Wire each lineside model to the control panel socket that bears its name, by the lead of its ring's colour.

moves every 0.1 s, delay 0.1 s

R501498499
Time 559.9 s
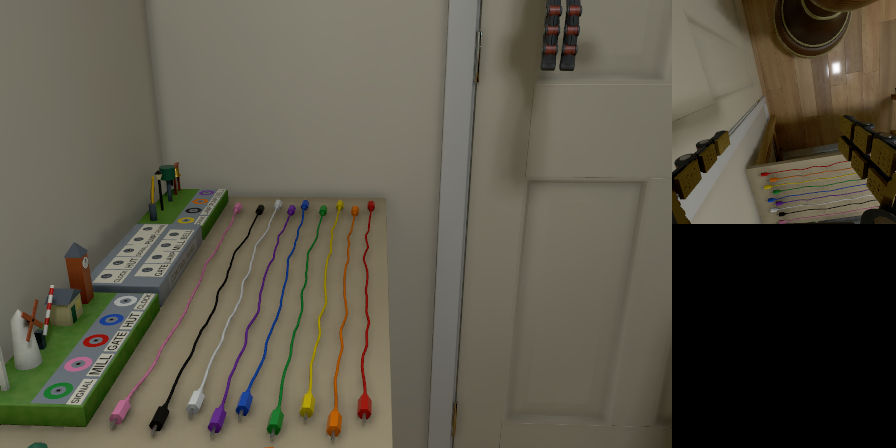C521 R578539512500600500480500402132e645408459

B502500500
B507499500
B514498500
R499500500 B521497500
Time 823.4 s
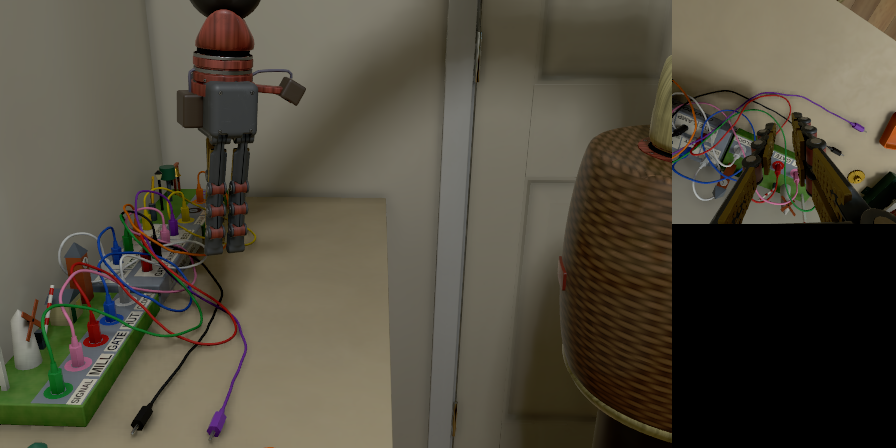C521 R462575430492600497550501413021e550441446

R505502465499463500500
R505504461500464500500
R506506455500464500500
R507513448500466500500
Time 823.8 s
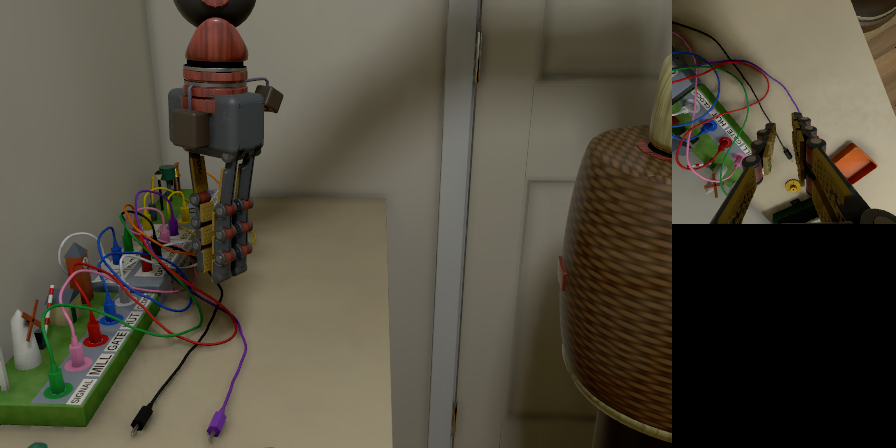C521 R463576415495600493586501449021e548444440

R507521445499470500500
R506534457499479500500
R504542474499488500500
R503540491
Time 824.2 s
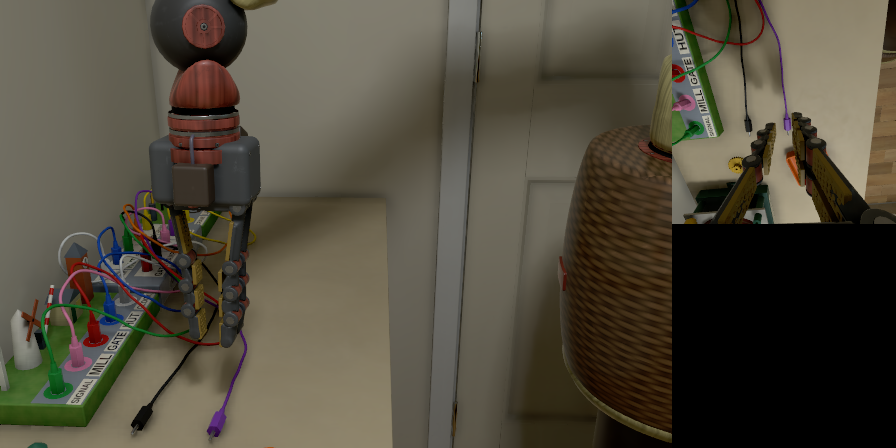C521 R465585394498600492599501489021e544451429

R502530498
R501515502
R502505502
hold
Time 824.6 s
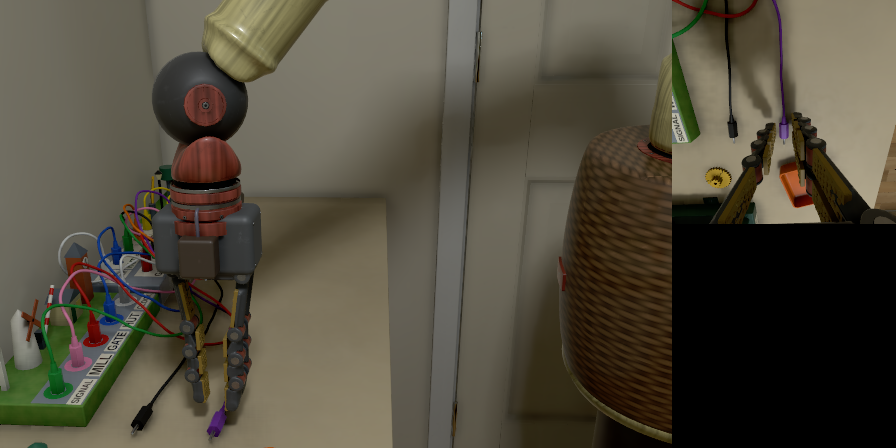C521 R466599392499600492600500493021e540459426

hold
hold
hold
R501498502
R502497503
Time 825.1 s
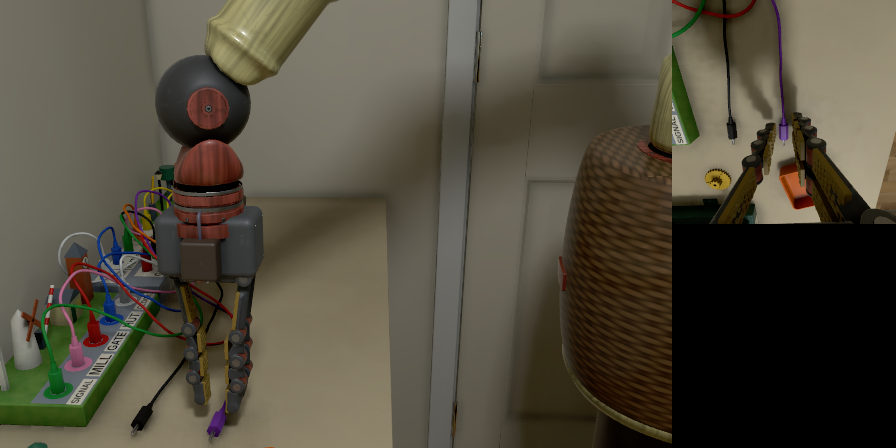C521 R466599392499600492600501493021e540459427

hold
Re489498495
hold
hold
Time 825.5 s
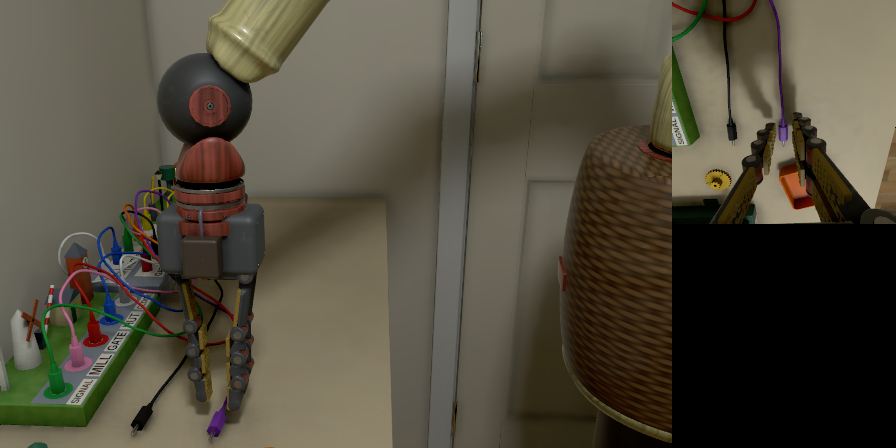C521 R466599392499600492600501492021e539459427

R500502499
R499505499500501500500
R500509499
R500509500500501500500
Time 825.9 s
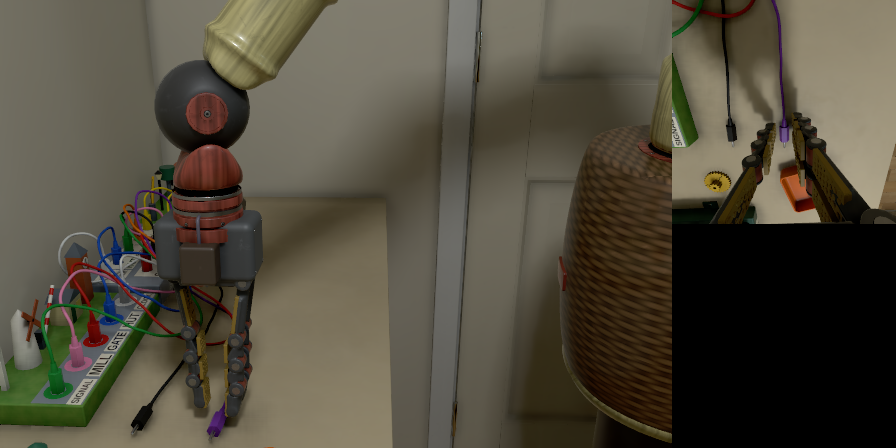C521 R465601392499600492600500492021e538459426

R501508501
R501505501
R502503501
hold
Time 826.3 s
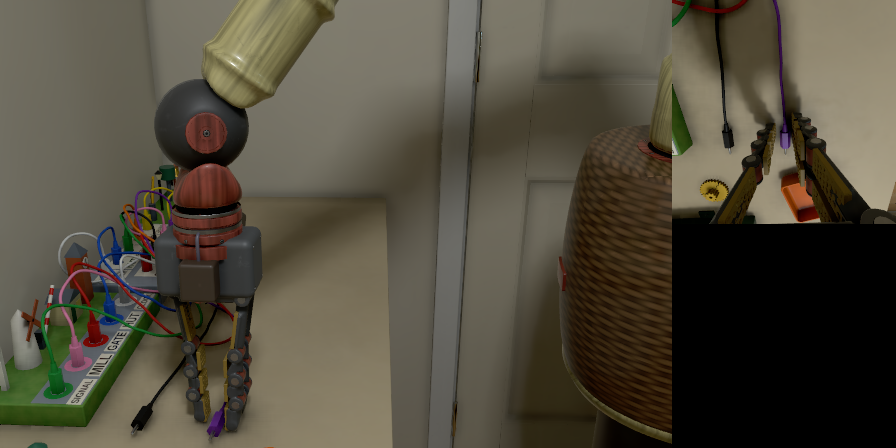C521 R465605392499600492600500491021e537462425

hold
R501500501500500500479
Re494501497
hold
hold
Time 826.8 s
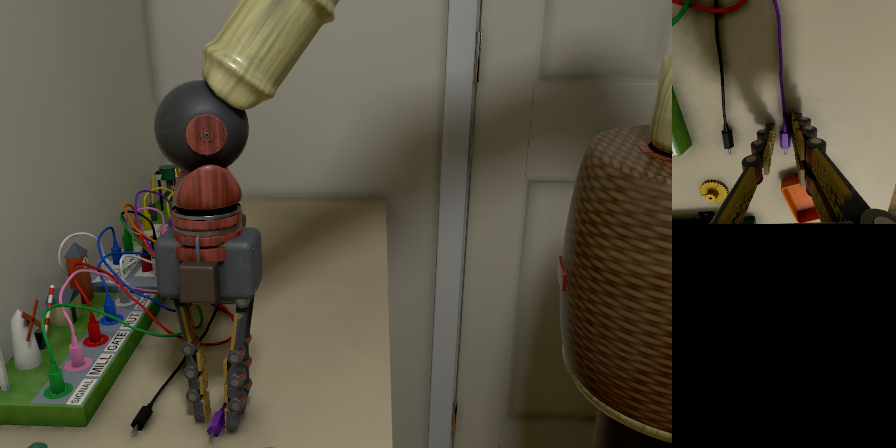C521 R465605392499600492600500491021e536462425

R501499501
hold
hold
hold
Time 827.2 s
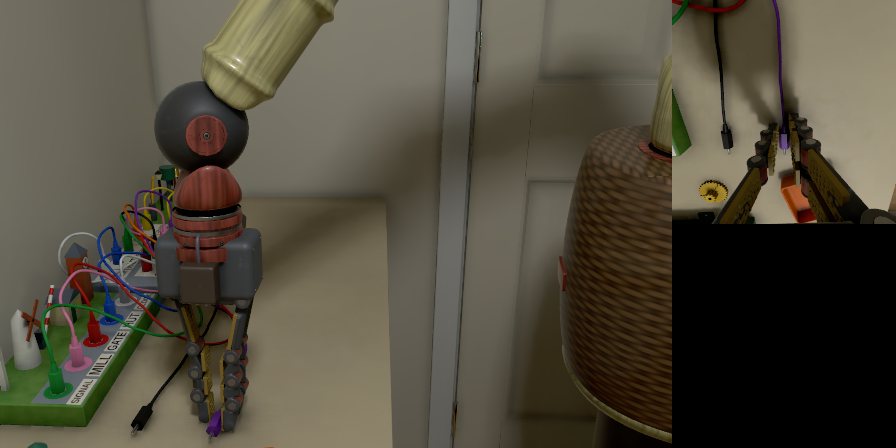C521 R465605392499600492600500491013e536462425

R504493501
R510483500
R526478503
R548483510
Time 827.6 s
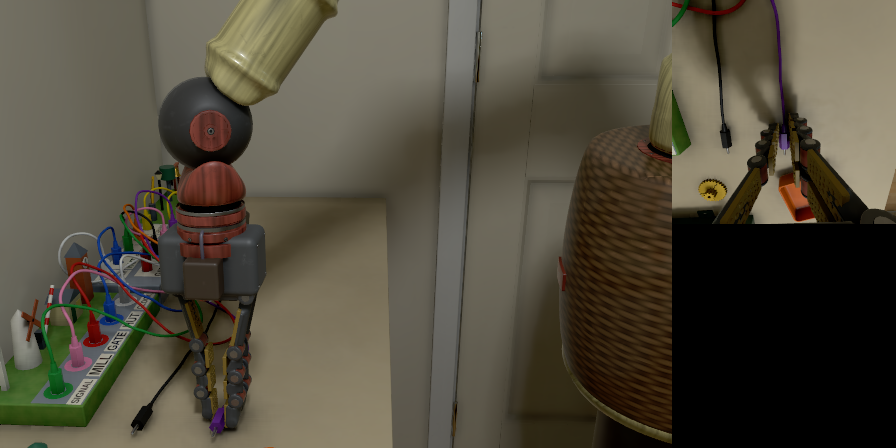C521 R467603392499600492600500491012e538460426

R556491528
R544494548
R526495564
R515497571
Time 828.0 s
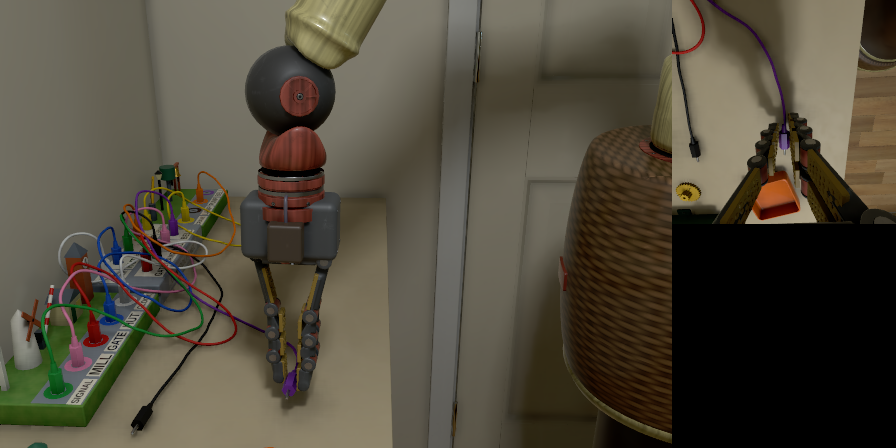C521 R485598402497600492600502491012e549447432

R510497571500506499500
R508497569501515499500
R507496563501523500500
R504496553501528500500
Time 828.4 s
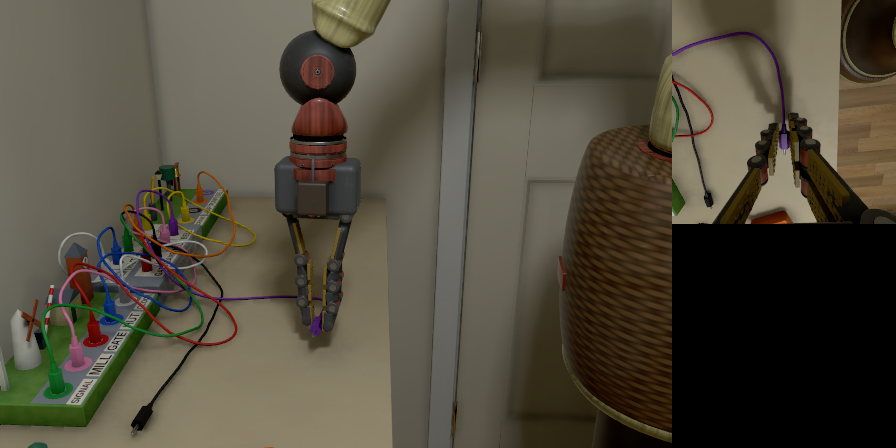C521 R490597430498600491598500482012e552443446

R503496543501530500500
R501497536501531500500
R501497531501531500500
R501497528501530500500
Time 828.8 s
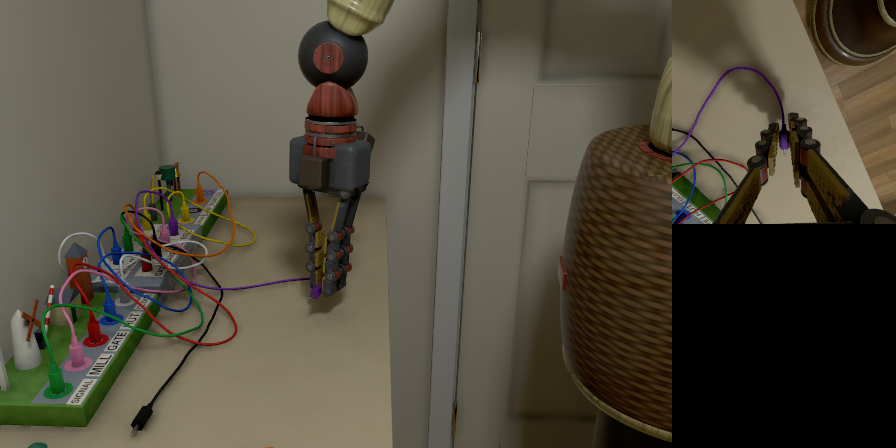C521 R492596448495600492583500445012e553440456

R501496526500530500500
R501496525500530500500
R501496525500531500500
R501496524501531500500
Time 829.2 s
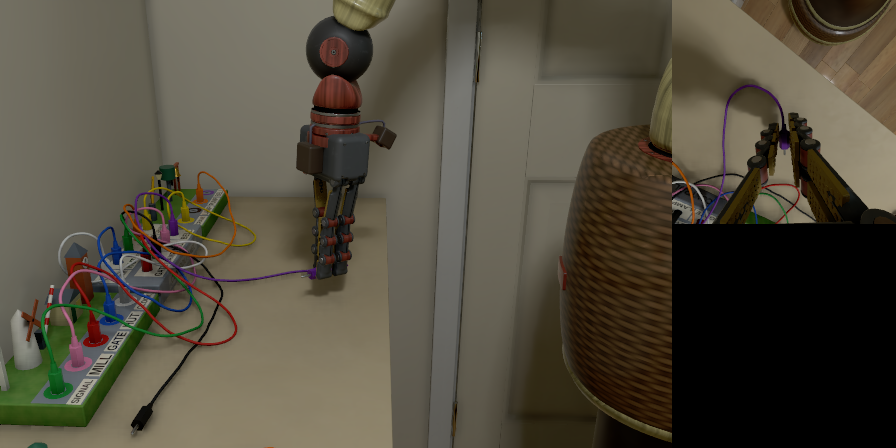C521 R492596459492600495553500415012e554439460

R501495524501530500500
R501495524500530500500
R500495524500530500500
R500495524500530500500
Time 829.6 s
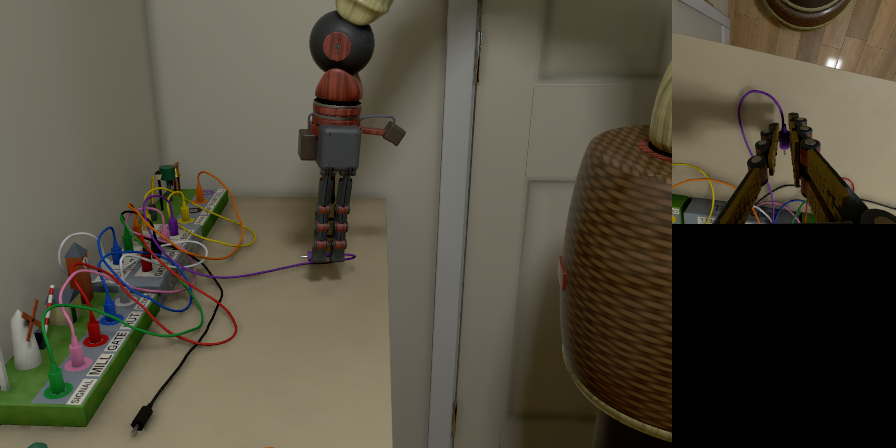C521 R492594469491600499512500401012e555438464

R499495524500530499500
R500495524500531498500
R499494524499531497500
R498494524499530496500
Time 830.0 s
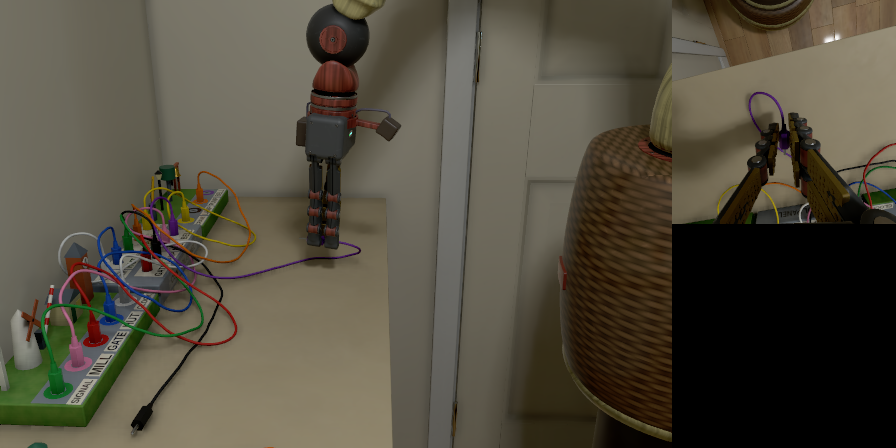C521 R491593479493600502470499405012e555438468

R498493524498529495500
R499494524496529495500
R498493525495530495500
R498493525494529495500
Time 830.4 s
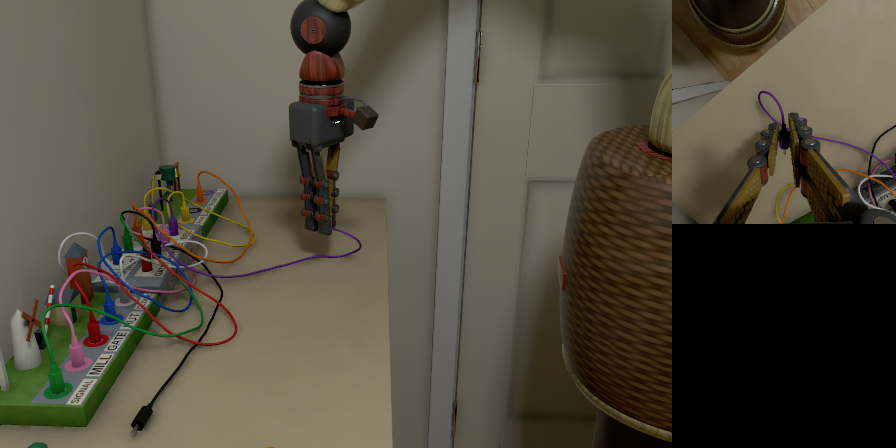C521 R490591488500600500433500425012e552439473

R497493524493529495500
R497493523492528495500
R498493523490528496500
R498492523489528497500
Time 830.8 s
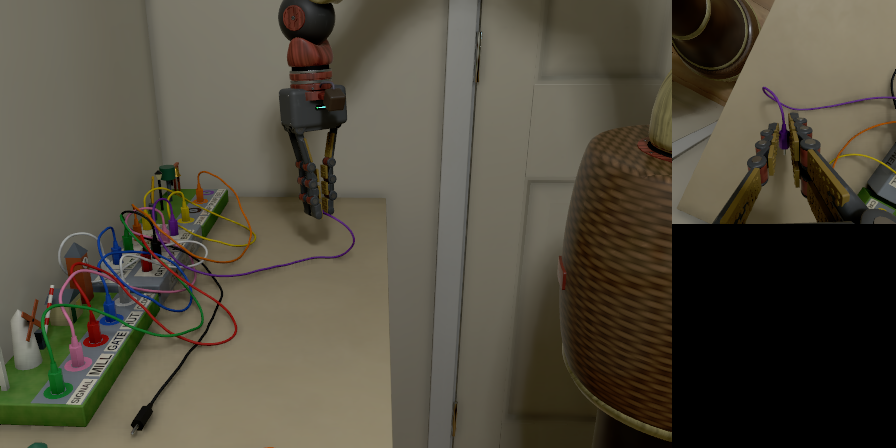C521 R488589498505599488409500459012e550441482

R498492524489528498500
R498492523489528499500
R498493522489528501500
R497492521489528502500
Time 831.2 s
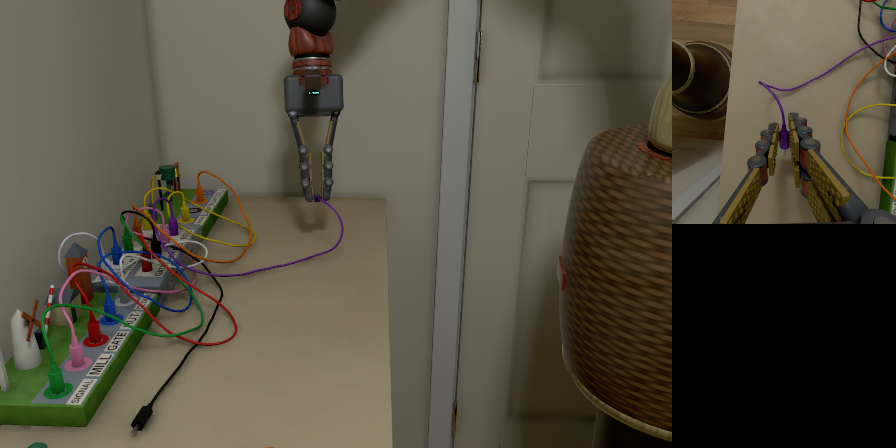C521 R487586508501596471400500497012e551444493

R497492521489528503500
R496493520489528503500
R496493520489528505500
R495493519490528506500
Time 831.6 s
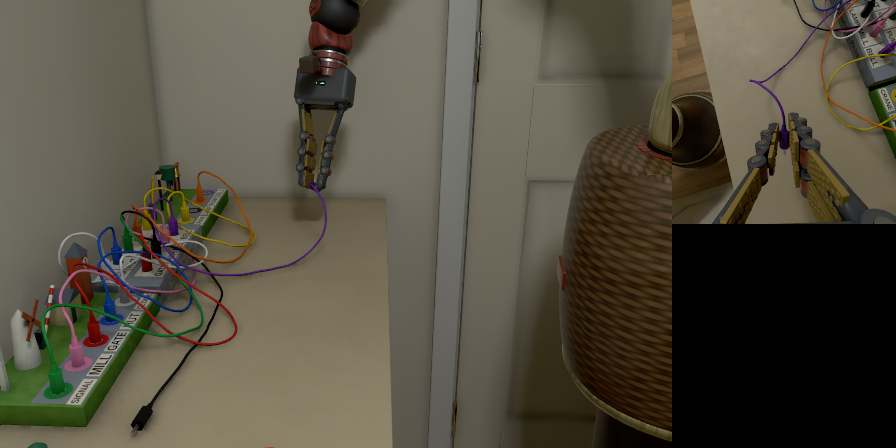C521 R485584517484590459407500536012e555445503

R495493518491528507500
R495493516492528507500
R493493515492528508500
R492493515493528510500
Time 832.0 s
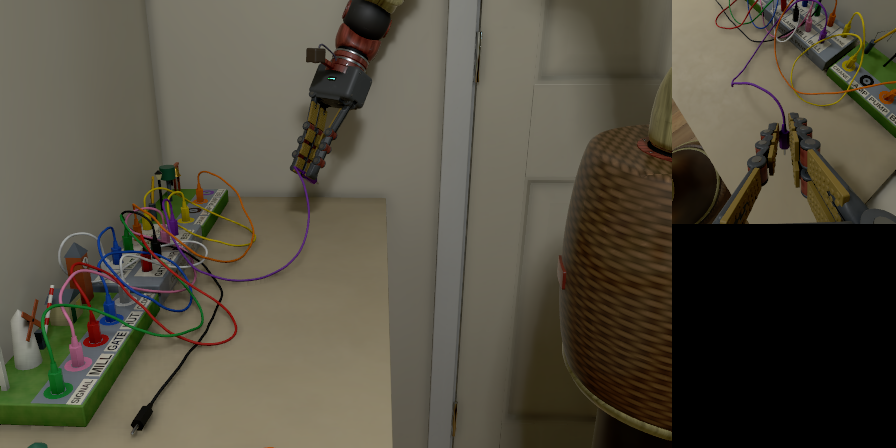C521 R483581525459581458428500570012e562445508

R490494515494527511500
R489494514495527512500
R486494515495527513500
R484494514496527514500
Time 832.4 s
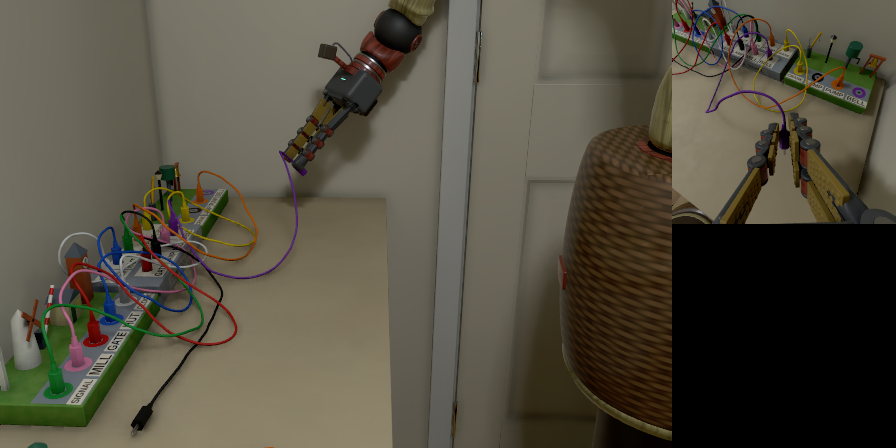C521 R478579531434570472460500592012e567446507

R480495515497526516500
R476495515499525518500
R470496516500522520500
R462495516502519523500
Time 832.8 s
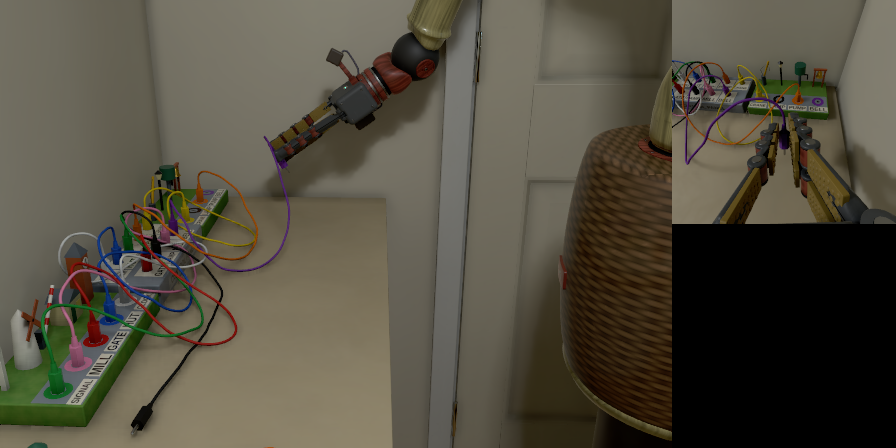C521 R470578538415552496495500600012e569452503

R456497519503514524500
R450499521504508523500
R447503522503503520500
R451514519502501514500
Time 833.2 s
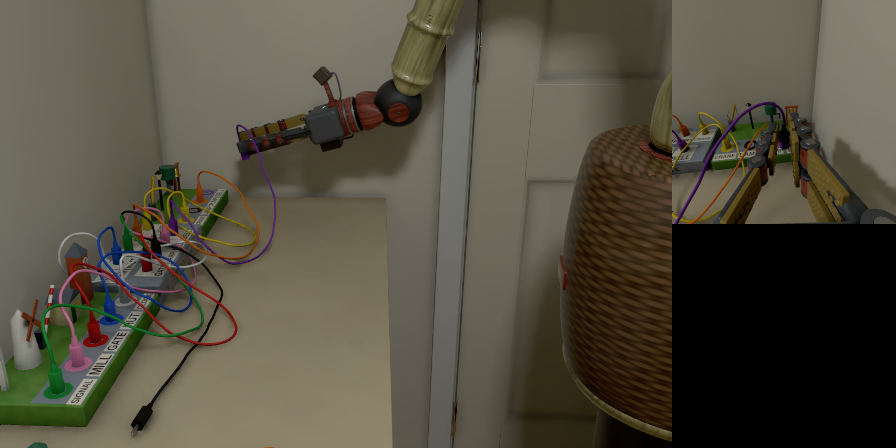C521 R453577547404524515516500599012e561470503

R462523513502501508500
R478527505
R490523499501500501500
R497511497
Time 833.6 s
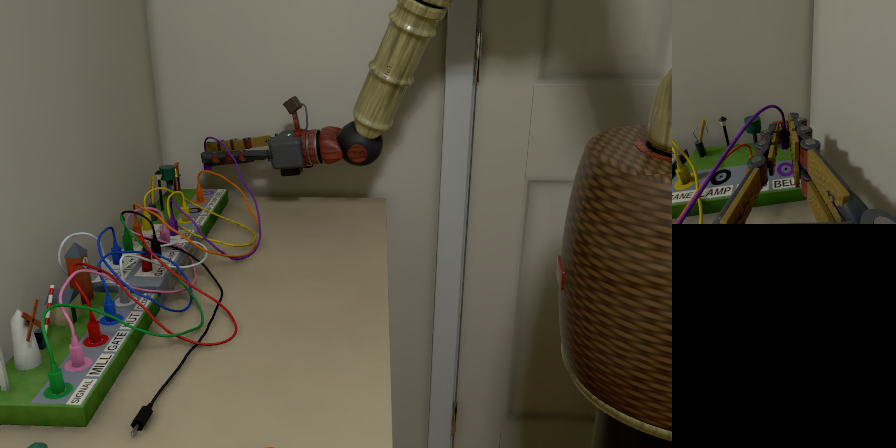C521 R437586554402510517517500599012e551490508

hold
R500498498
hold
hold
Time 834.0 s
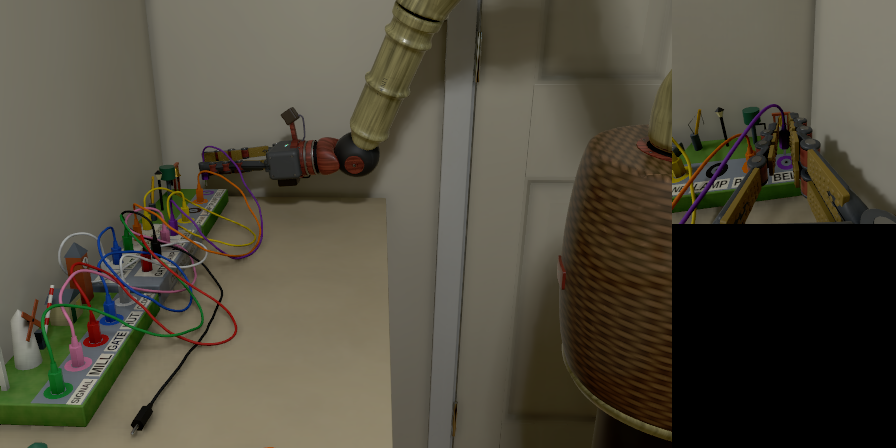C521 R436589554402510517517500599012e549493508

hold
hold
R500499500
R500500501
R501502500
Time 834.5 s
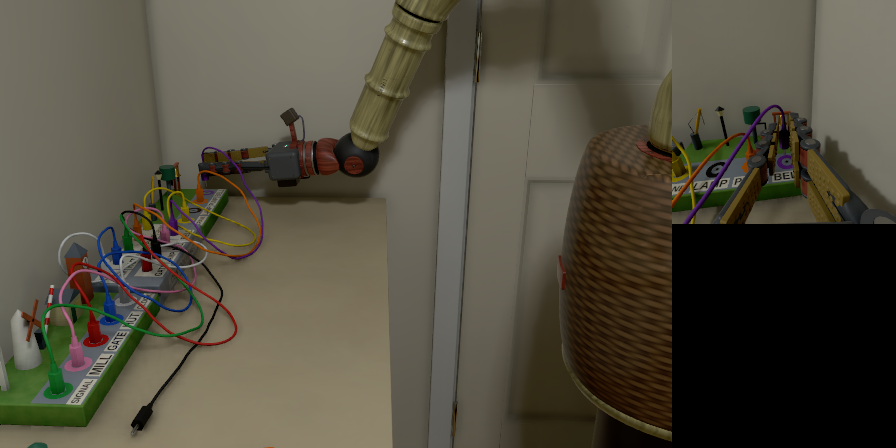C521 R436589554402510517517500599012e549494509

R501503499
R501504499
R501504499
R501503499
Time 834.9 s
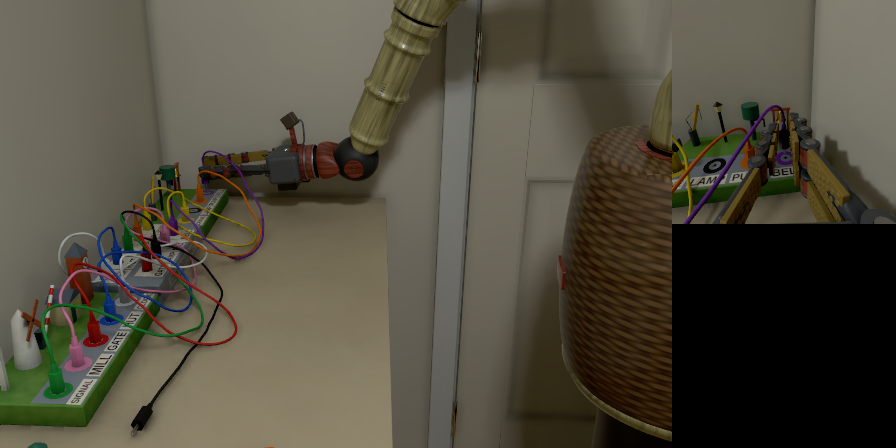C521 R436592554402510517517500599012e549496509

R501503499
R501504499
R501505498
R501505498
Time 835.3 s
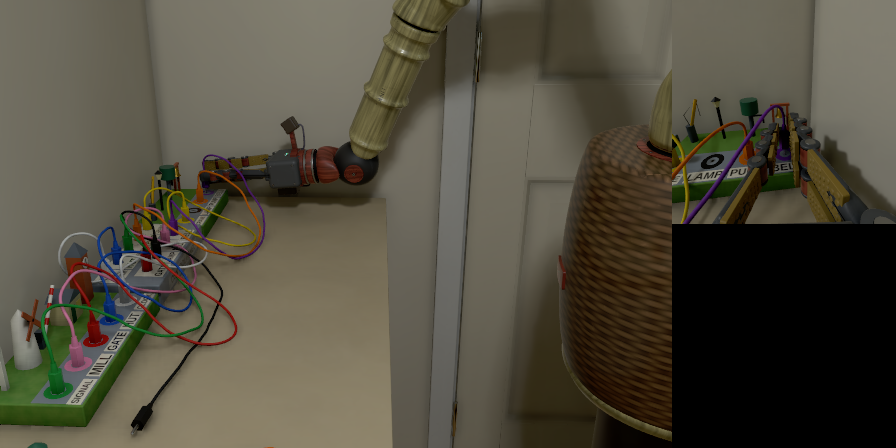C521 R436594554402510517517500599012e548498509

R502505498
R502505497
R503507497
R503508497
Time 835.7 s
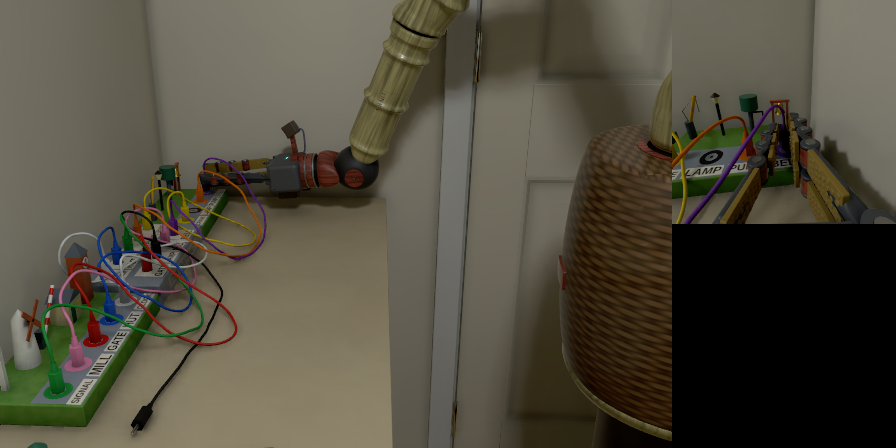C521 R436595554402509517517500599012e548499510

R504508496
R504507496
R505509496
R505511495
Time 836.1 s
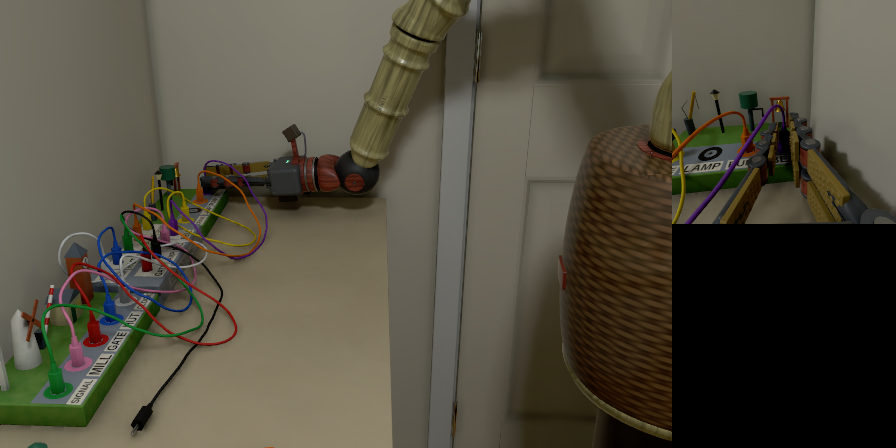C521 R436596554402508517517499599012e548501510

R506513495
R506515495
R507517494
R508519494
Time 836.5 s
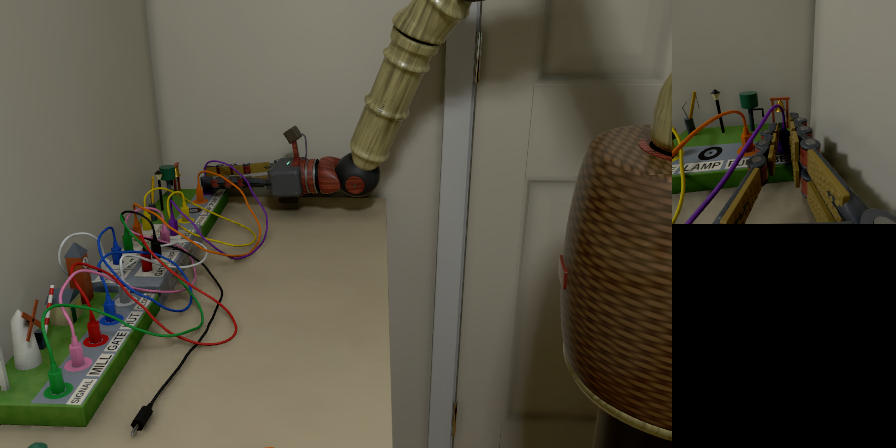C521 R436596554402507517517499599012e548502510

R500499500500500500500
hold
hold
hold
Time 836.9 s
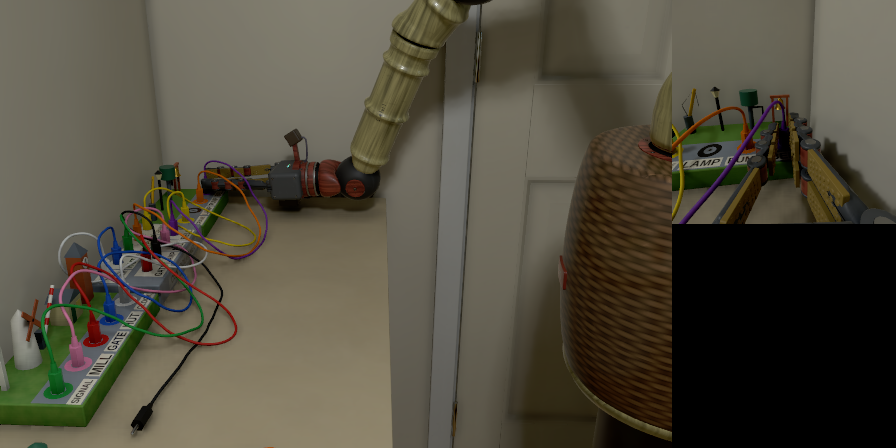C521 R436597554402507517517499599013e548503510

hold
hold
R500496499500500501510
R500496499500500501508
hold
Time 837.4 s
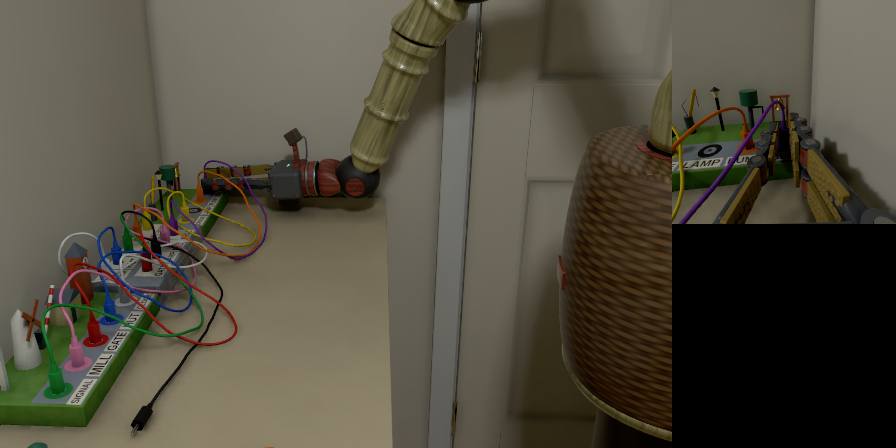C521 R436597554402507517517499599012e548503510

hold
hold
hold
R501498499
R510494498
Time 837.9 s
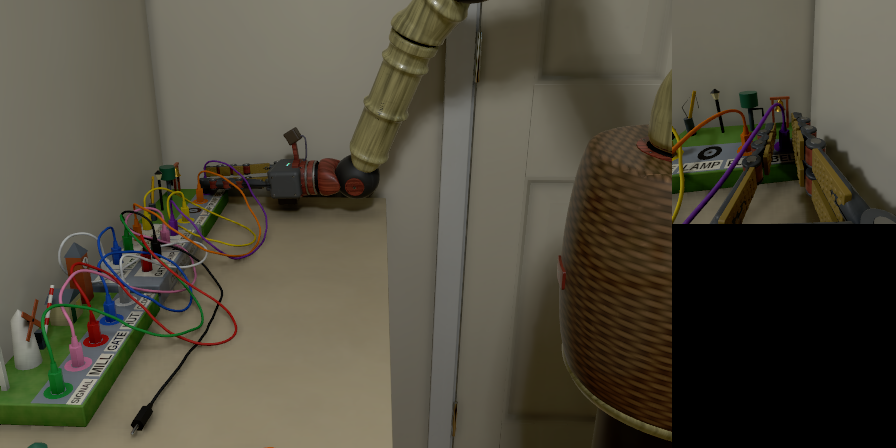C521 R436597554402506517517499599021e548503510

R523489495
R532475491500498498500
R533459487500496495500
R525453476499489489500
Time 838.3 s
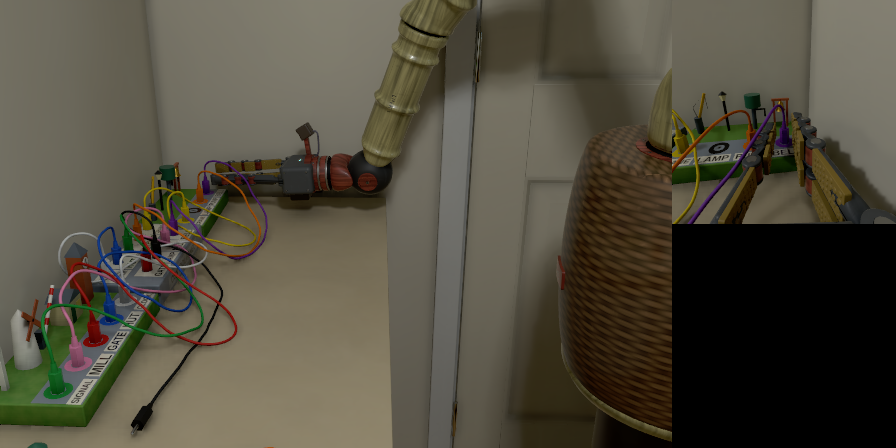C521 R444593553402507516516499599021e552496510

R516463460499482481500
R507476453500476475500
R503484456502474473500
R501489463505472475500
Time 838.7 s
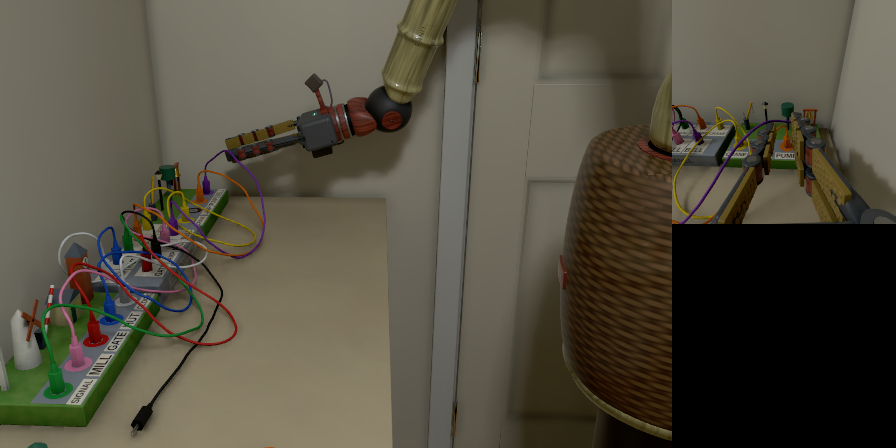C521 R451578539405530496495498600021e560469506

R499491467507471477500
R498493469508470478500
R497493470510469480500
R497494471511468482500
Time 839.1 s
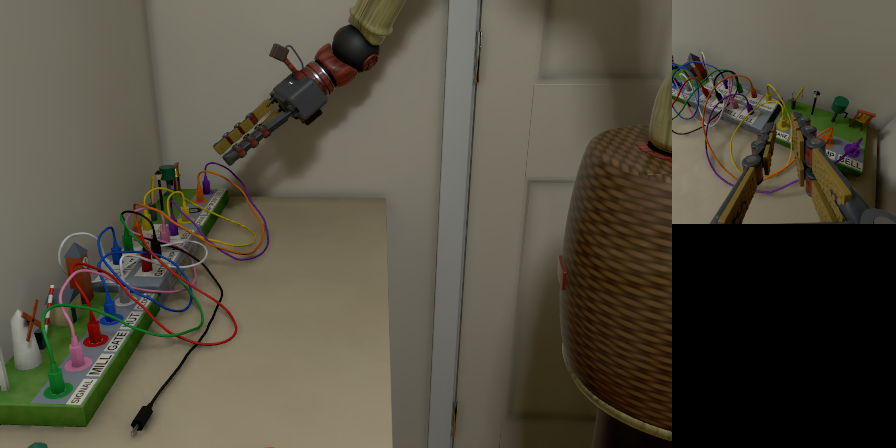C521 R451575525427559466457498590021e556455505

R497495471513468484500
R497495471514468486500
R497495469516468488500
R496495468517469490500
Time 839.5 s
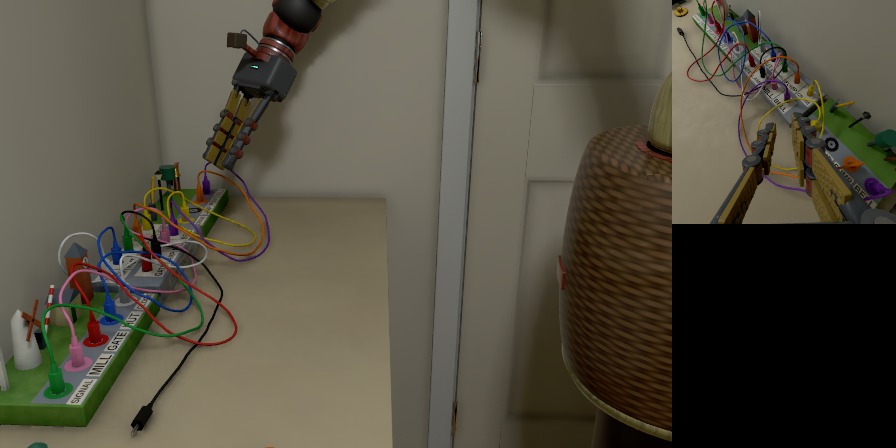C521 R449574513461580454422498563021e546452502

R496496467518469491500
R497496467519468493500
R498497466519468495500
R498496466519469498500
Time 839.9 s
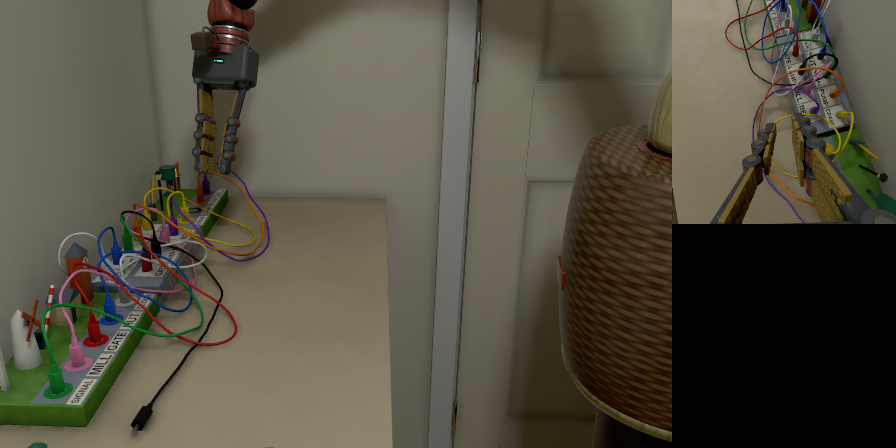C521 R448573500491593465403499523021e537452491

R499497466519469500500
R500497466518468502500
R500498466516467504500
R501499465513466505500
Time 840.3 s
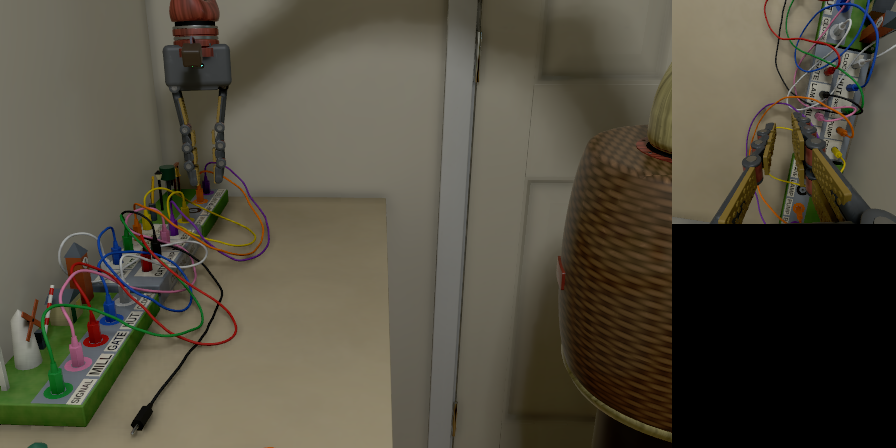C521 R447572487501599490402499479021e534449475

R502499465510466505500
R502499466507465504500
R501499466504464503500
R501500466502464502500
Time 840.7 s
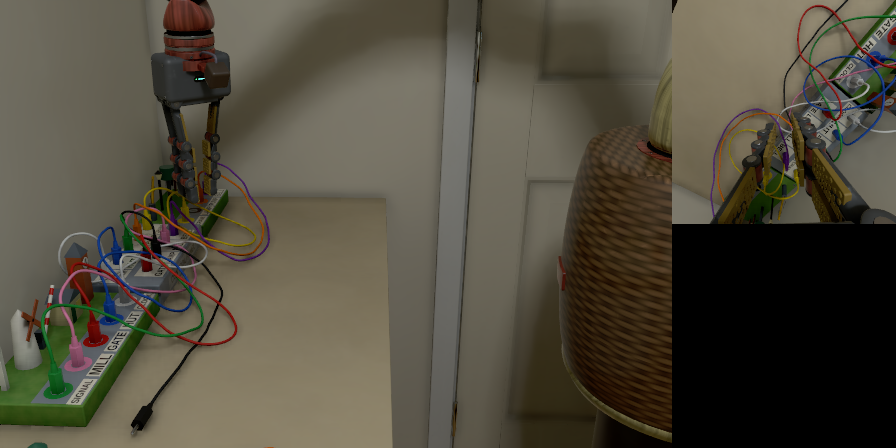C521 R447573472496600505424500436021e538444463

R502500466500464501500
R501499467499464500500
R501499467499464500500
R501500467500464500500
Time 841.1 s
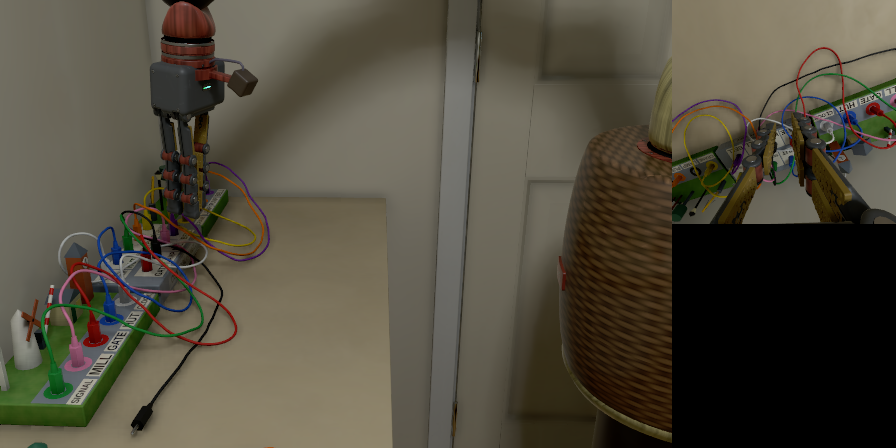C521 R447573458491600504465500406021e539443456

R501500466500463500500
R501500466500463500500
R501501466499464499500
R501501467500464499500
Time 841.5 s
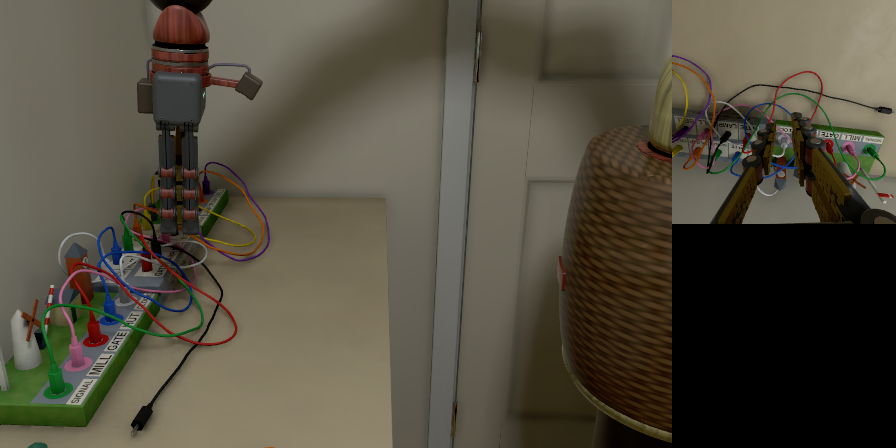C521 R447574444491600500517501401021e539443451

R500501467500464500500
R500501465499463500500
R501502463499463500500
R501503459500463500500
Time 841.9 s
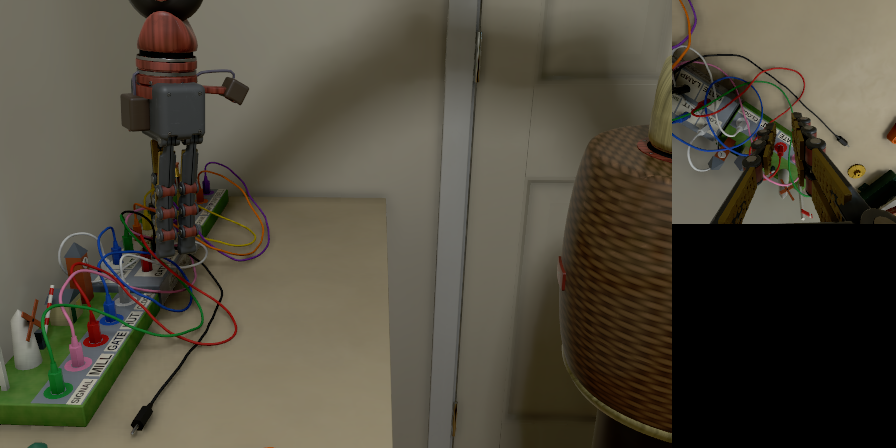C521 R447575429493600495563501422021e537445445

R500505455500464500500
R499510448499466500500
R500518442499469500500
R501529449500476500500
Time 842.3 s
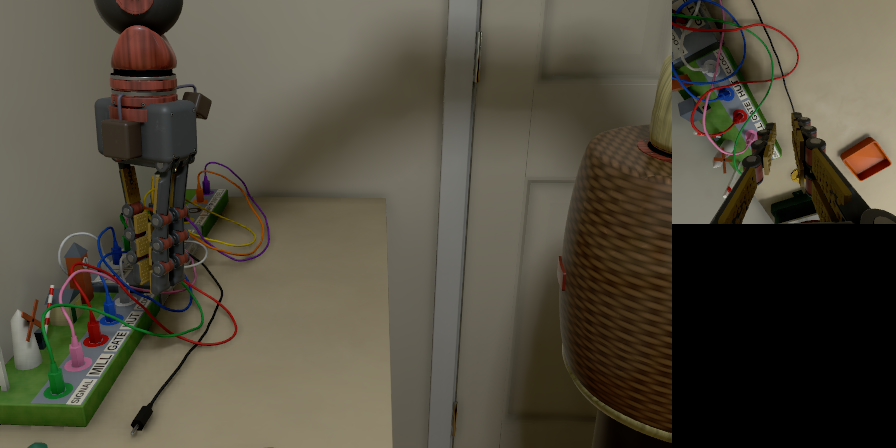C521 R446578411496600493593501463021e534450437

R501539465500485500500
R501541484
R501534496499498501500
R501520502
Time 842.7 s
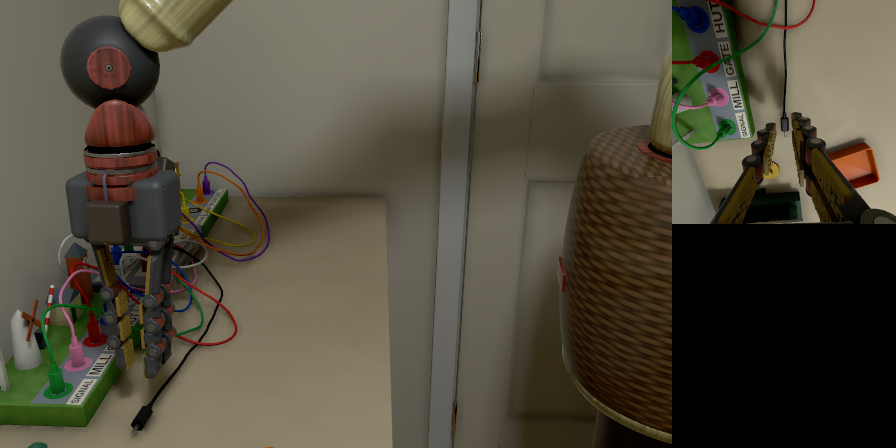C521 R446593394499600493599500487021e529463427

R502508502
hold
hold
hold
